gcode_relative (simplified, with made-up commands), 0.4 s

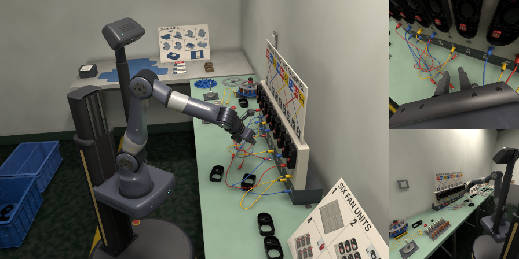R 496 290 161, 17 63 -76, 97 -26 0, 23. Base. Camera 1049 -874 956, -51 70 -49, 83 56 -6

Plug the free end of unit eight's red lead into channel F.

G91 G1 X-54.8 Y25.3 Z-4.6 A0.4 B0.1 C16.3 S23.4
